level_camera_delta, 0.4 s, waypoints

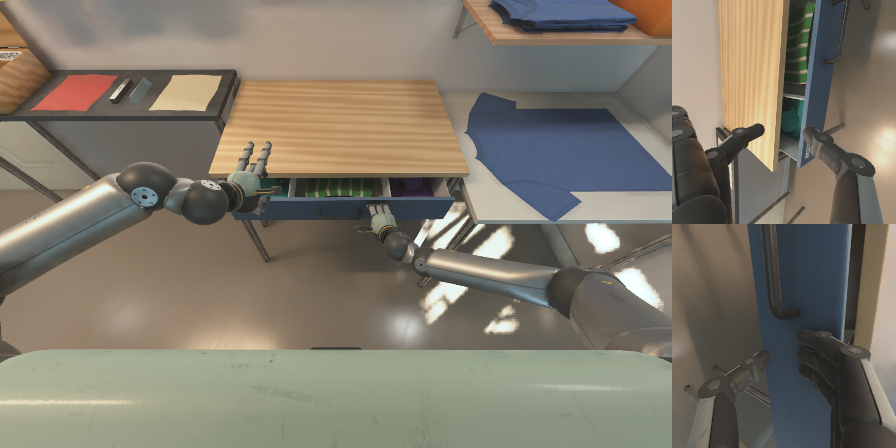R 132 729 495, -14 58 80, -1 -81 58, 30, tips 0 -25 145, 23 23 146, 0 23 146, -23 24 147. L -184 502 433, 18 67 73, 0 74 -68, 44, tips 0 31 145, 23 -102 129, 0 -30 146, -23 -103 129. Base. Head 0 57. Camera 1450, 0 84 54, 100 0 0

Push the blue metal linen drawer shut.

R500500541501500500501t500500500i500500500m500500500r500506501 L500500500500500500501t500500500i500501500m500500500r500500500 B500500500 E500499
